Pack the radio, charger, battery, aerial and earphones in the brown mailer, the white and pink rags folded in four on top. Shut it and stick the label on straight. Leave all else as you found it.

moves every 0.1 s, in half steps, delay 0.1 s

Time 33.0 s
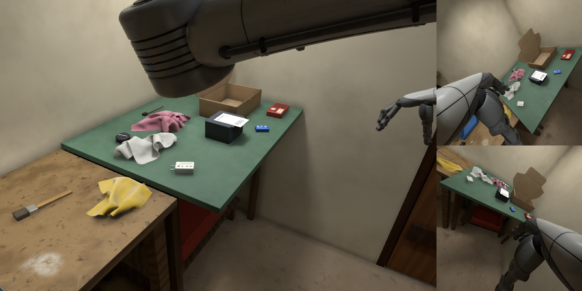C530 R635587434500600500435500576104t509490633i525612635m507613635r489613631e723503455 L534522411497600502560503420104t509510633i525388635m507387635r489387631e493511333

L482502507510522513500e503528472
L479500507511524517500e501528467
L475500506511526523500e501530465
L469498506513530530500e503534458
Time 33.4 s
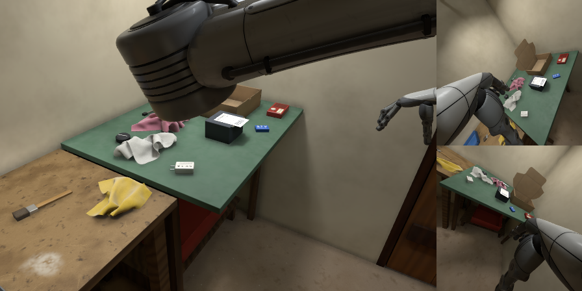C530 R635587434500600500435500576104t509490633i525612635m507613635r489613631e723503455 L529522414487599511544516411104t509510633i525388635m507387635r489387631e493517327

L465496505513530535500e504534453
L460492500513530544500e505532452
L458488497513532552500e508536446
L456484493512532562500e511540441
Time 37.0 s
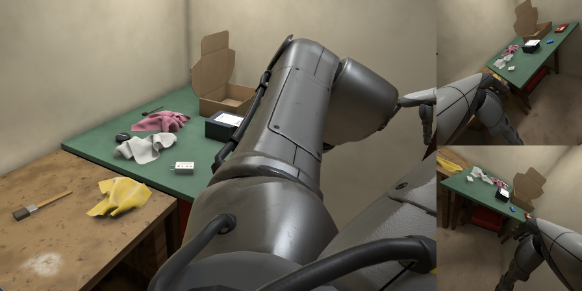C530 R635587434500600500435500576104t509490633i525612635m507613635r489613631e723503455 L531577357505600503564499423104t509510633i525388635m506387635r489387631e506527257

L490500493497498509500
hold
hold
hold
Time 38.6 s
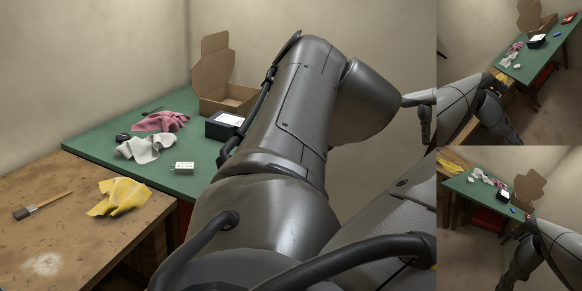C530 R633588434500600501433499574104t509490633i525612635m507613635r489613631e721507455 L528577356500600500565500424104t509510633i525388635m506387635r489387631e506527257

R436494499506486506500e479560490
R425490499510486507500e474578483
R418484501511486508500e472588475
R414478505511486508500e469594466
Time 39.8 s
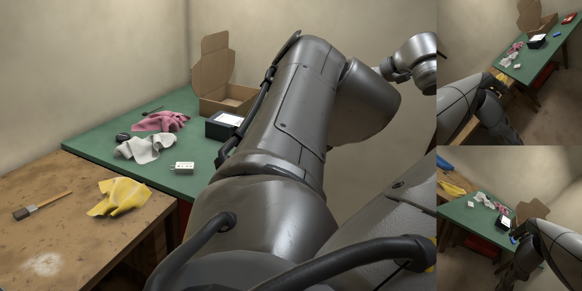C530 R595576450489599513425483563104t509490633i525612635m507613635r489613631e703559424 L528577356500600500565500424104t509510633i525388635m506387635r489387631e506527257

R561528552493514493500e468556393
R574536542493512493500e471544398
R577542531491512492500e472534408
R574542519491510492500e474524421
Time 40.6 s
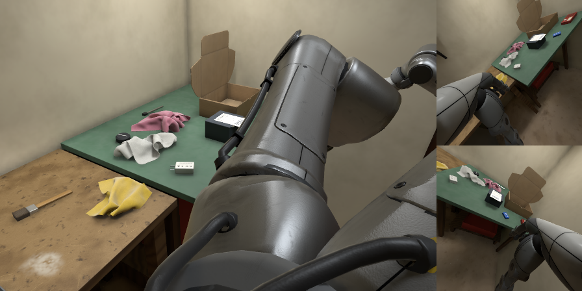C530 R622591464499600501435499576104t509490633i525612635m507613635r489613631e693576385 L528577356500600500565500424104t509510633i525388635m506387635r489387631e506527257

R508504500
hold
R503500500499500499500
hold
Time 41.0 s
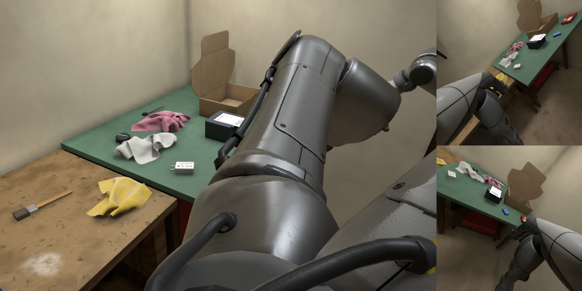C530 R623592464500600500435500576104t509490633i525612635m507613635r489613631e692576384 L528577356500600500565500424104t509510633i525388635m506387635r489387631e506527257

hold
R501498499 L507502499500500497500
L517506500500498489500
L530512501501494479500e501504499
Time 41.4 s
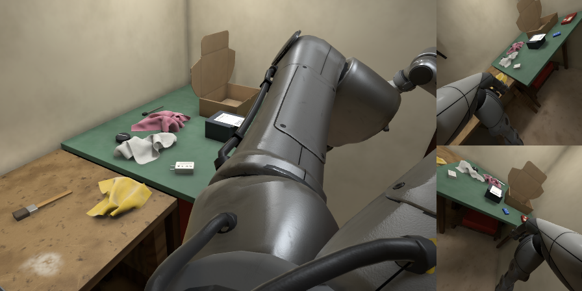C530 R623592463500600500435500576104t509490633i525612635m507613635r489613631e692576384 L529578356502600500565499424104t509510633i525388635m506387635r489387631e506527257

L541518501504490467500e503500497
L554520502505488458500e503500494
L565518502505482449500e504500493
L572512504505474438500e506500491
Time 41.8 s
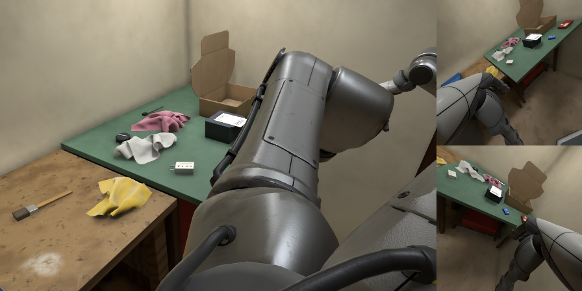C530 R623593463500600500435500576104t509490633i525612635m507613635r489613631e692576384 L540582356529596504568482429104t509510633i525388635m506387635r489387631e507528256

L575506509505466429500e507500490
L572498515502456421500e508502489
L562486522499446412500e510502487
L543478531498434405500e510500484
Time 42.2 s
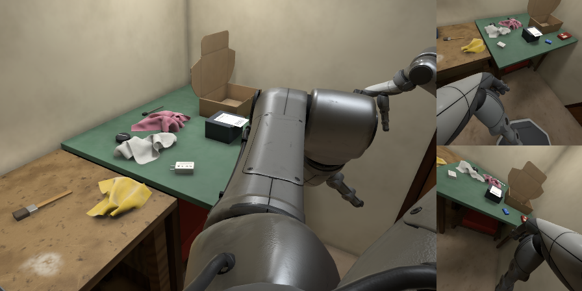C530 R623592464500600500435500576104t509490633i525612635m507613635r489613631e692576384 L557582360571567521566445449104t509510633i525388635m506387635r489387631e509528254

L516474541494422401500e511502483
L483478548488412395500e514504483
L445488550484402394500e514504483
L407496554484392394500e515508484
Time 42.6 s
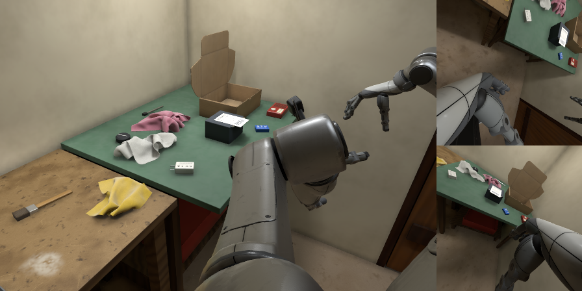C530 R623592463500600500435500576104t509490633i525612635m507613635r489613631e692576385 L558575371574510566526405485104t509510633i525388635m506387635r489387631e511529251

L377486565495386391500e523522491
L362452577512384391500
L358414582529386394500
L363390568544394395500
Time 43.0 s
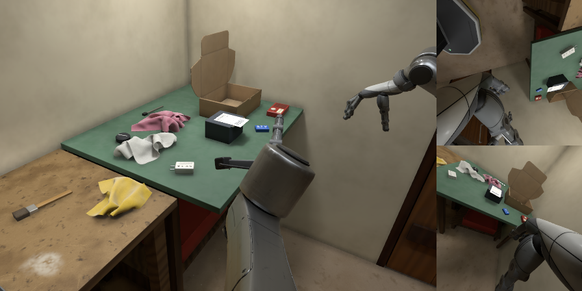C530 R623592463500600500435500576104t509490633i525612635m507613635r489613631e692576385 L532569386506480598464408484104t509510633i525388635m506387635r489387631e515534250

L367396538550400395500
L376426501549406394500
L392464475546412394500
L416502460542420392500
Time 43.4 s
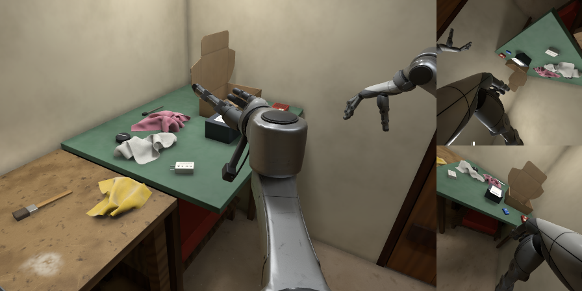C530 R623593464500600500435500576104t509490633i525612635m507613635r489613631e692576384 L498548394423485562445467423104t509510633i525388635m506387635r489387631e524549259

L444530454539426395500e568568556
L473550454533432398500e563558556
L500560458528440404500e563552556
L522562463522446409500e558544555
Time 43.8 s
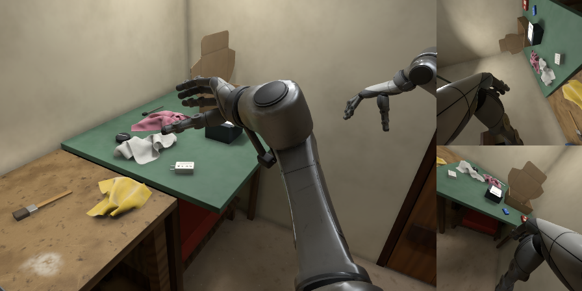C530 R623593464500600500435500576104t509490633i525612635m507613635r489613631e692576384 L484559382416553513499523403104t509510633i525388635m506387635r489387631e542566272

L541558470518452416500e554536553
L554552477514460424500e548530551
L559544483509466433500e544526546
L558534487507472442500e537520542
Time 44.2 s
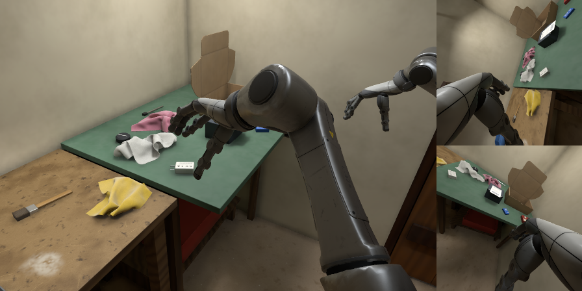C530 R623593464500600500435500576104t509490633i525612635m507613635r489613631e692576384 L493572376454589502541523412104t509510633i525388635m506387635r489387631e550571279

L552524490504476450500e530514538
L548516491501482459500e523510531
L540510494501488470500
L527506496500492480500
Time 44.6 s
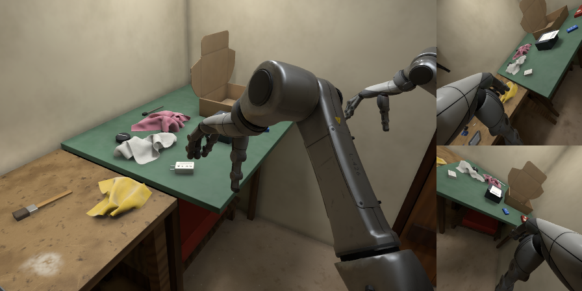C530 R623593464500600500435500576104t509490633i525612635m507613635r489613631e692576384 L507579373493600500563505422104t509510633i525388635m506387635r489387631e559575287

L514502497500496489500
hold
L501498499499500499500
hold
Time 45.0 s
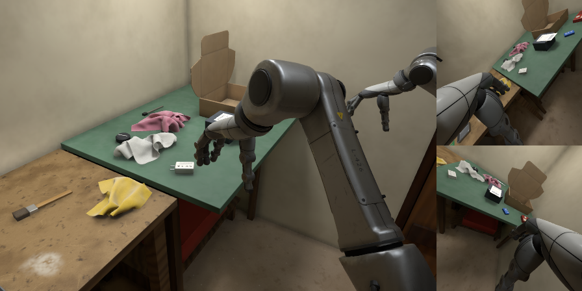C530 R623593464500600500435500576104t509490633i525612635m507613635r489613631e692576384 L510580373500600500565500424104t509510633i525388635m506387635r489387631e560576288

hold
hold
B504496503
B510490507
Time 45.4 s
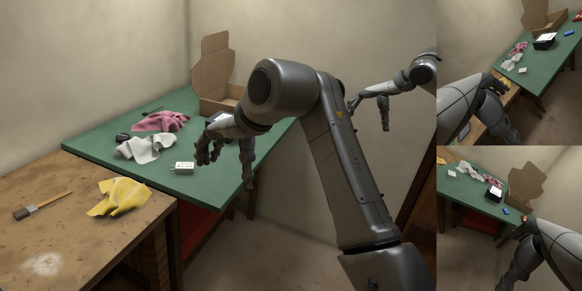C530 R623592464500600500435500576104t509490633i525612635m507613635r489613631e692576386 L510580373500600500565500424104t509510633i525388635m506387635r489387631e560576289

B517484511
B524478515
R503502506 B530472519
B535467523
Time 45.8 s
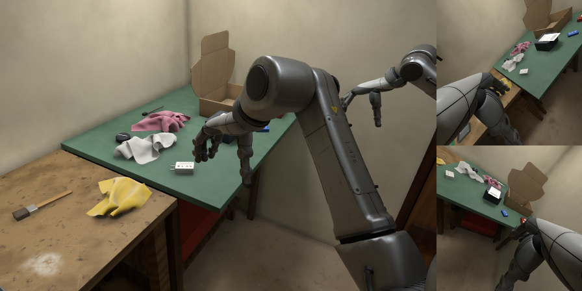C530 R619592472500600500433500574104t509490633i525612635m507613635r489613631e690576396 L509580378500600500567500426104t509510633i525388635m506387635r489387631e561576296

B540463526
B544460528
B547457530
B549455531
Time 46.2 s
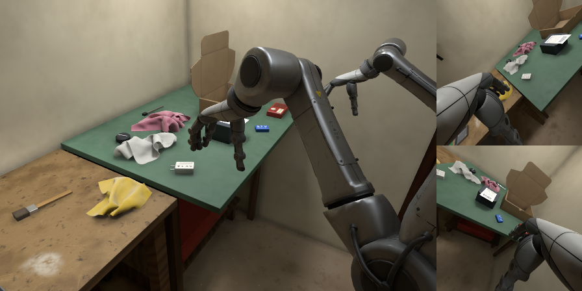C530 R607592497500600500426500568104t509490633i525612635m507613635r489613631e683576432 L505580394500600500574500432104t509510633i525388635m506387635r489387631e565576319

B550455532
B551455532
B550455531
B547457530
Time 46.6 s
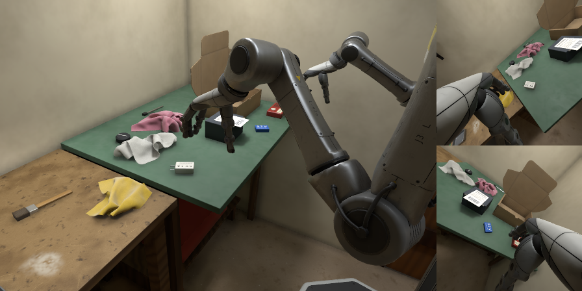C530 R593593521500600500421500561104t509490633i525612635m507613635r489613631e676576457 L500580409500600500579500439104t509510633i525388635m506387635r489387631e566576336

B544459529
B540463526
B536467523
B531472520
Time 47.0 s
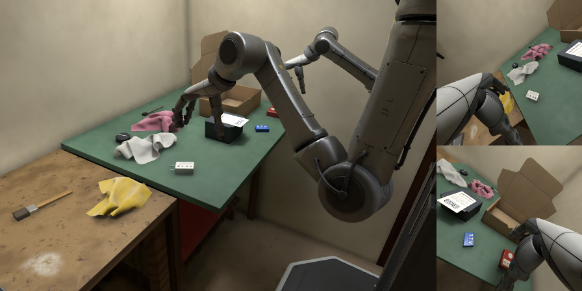C530 R574593545500600499415500553104t509490633i525612635m507613635r489613631e662576492 L493580425500600500585500447104t509510633i525388635m506387635r489387631e565576360

B524477516
B518483511
B511490507
hold
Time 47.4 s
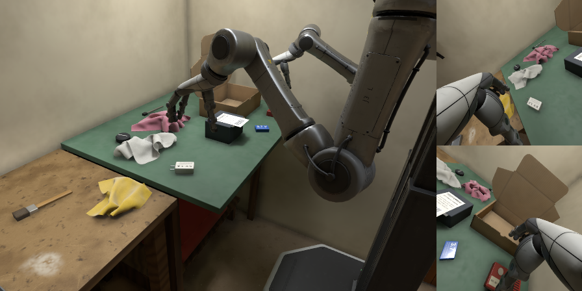C530 R565593555500600499413501549104t509490633i525612635m507613635r489613631e656576504 L489580432500600500587500450104t509510633i525388635m506387635r489387631e565576369

hold
hold
hold
hold
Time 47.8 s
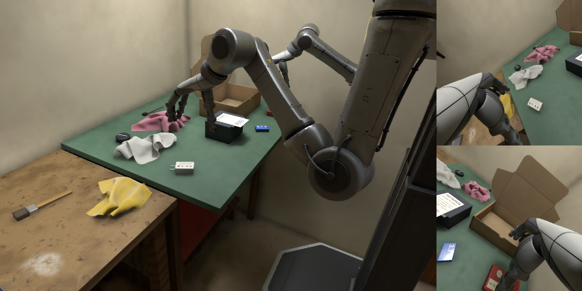C530 R565592555500600500413500549104t509490633i525612635m507613635r489613631e656576504 L489580431500600500587500451104t509510633i525388635m506387635r489387631e565576369

hold
hold
hold
hold
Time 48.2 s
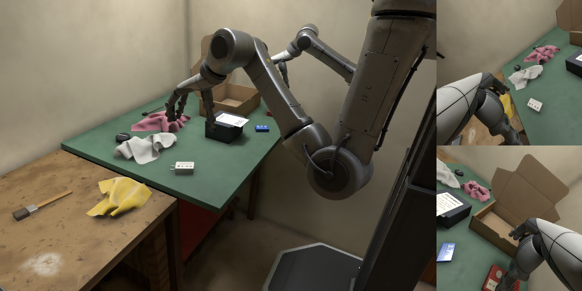C530 R564593555500600500413500549104t509490633i525612635m507613635r489613631e656576504 L489580431500600500587500451104t509510633i525388635m506387635r489387631e564576369

hold
R504506504t500502500i500499500m500498500r500498500
R510514510t501505501i500495501m500495500r500495500
R516522515i500495500
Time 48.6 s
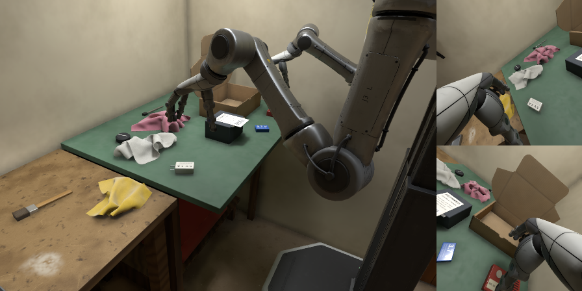C530 R565594556500600500413501549104t509491633i525611635m507612635r489612631e657576504 L489580431500600500587500451104t509510633i525388635m506387635r489387631e564576369

R520528520t500504501i500498501m500499500r500496500
R524534524t500512501i500495501m500498500
R526540528501498501500t499500500i500499500m500499500
R526544528t500506501i500495500m500497500
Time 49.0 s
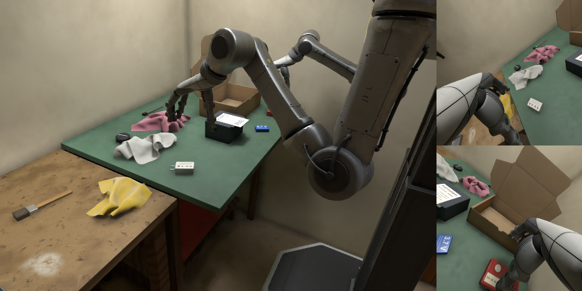C530 R569599560500600500413501549095t510497635i525608636m506609635r489607631e661575505 L489580431500600500587500451104t509510633i525388635m506387635r489387631e564576369

R527542527t499494499i500504499m500499500
R524544524t500501500i500501500m500499500
R521548521t499496499i500502499
R514552514
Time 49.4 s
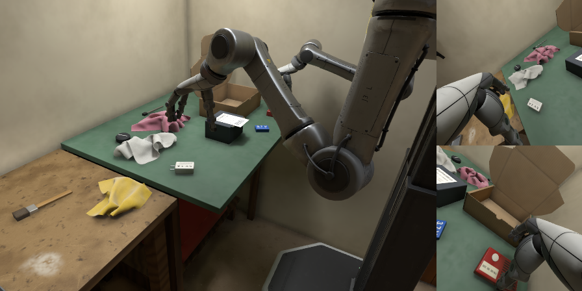C530 R574611567500600500412500548092t510498635i525607636m506606635r489607631e667573505 L489580431500600500587500451104t509510633i525388635m506387635r489387631e564576369

R509554508
R506550503
R503542500
R500532497
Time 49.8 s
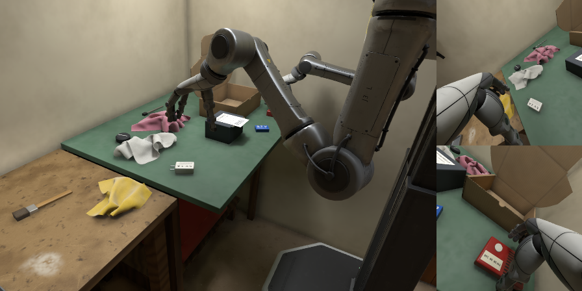C530 R576621569500600500412500548094t510496634i525606635m506606635r489607631e667573504 L489580431500600500587500451104t509510633i525388635m506387635r489387631e564576369

R500520497
R501510499
hold
R503498497500498500500
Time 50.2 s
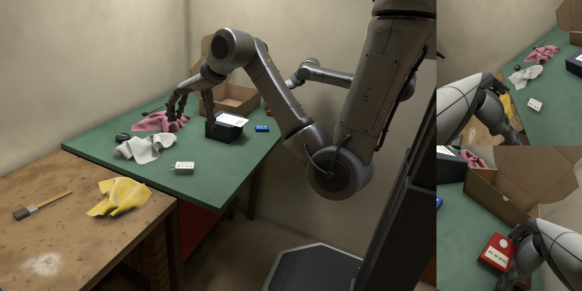C530 R576627569500600500412500548094t510496634i525606635m506606635r489607631e666574503 L489580431500600500587500451104t509510633i525388635m506387635r489387631e564576369

hold
hold
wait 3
R501496499
hold
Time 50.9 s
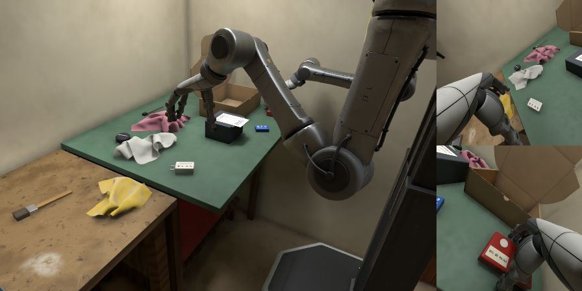C530 R576627569500600500412500548094t510496634i525606635m506606635r489607631e667573504 L489580431500600500587500451104t509510633i525388635m506387635r489387631e564576369

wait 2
Rt500502499i500495500m500496500r500497500
Rt501503499i500494500m500495500r500495500
Rt501503500i500494500m500495500r500495500
Rt501505500i500494500m500495500r500495500
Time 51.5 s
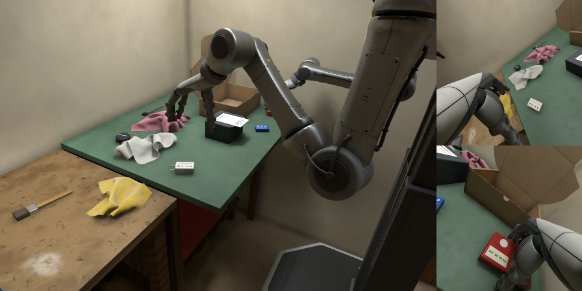C530 R576627569500600500412500548087t510499633i525601635m506602635r489604631e667573504 L489580431500600500587500451104t509510633i525388635m506387635r489387631e564576369

Rt501506500i500494500m500495500r500495500
Rt501505500i500494500m500495500r500495500
Rt501505500i500494500m500495500r500495500
Rt501506500i500494500m500495500r500495500
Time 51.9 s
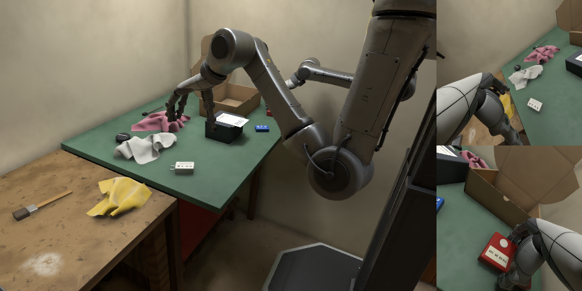C530 R576627569500600500412500548076t511504634i525595635m506597635r489598631e667573504 L489580431500600500587500451104t509510633i525388635m506387635r489387631e564576369

Ri500499500m500495500r500495500
Rt500501500m500495500r500495500
Rm500499500r500495500
Rt500510500i500494500m500498500r500494500
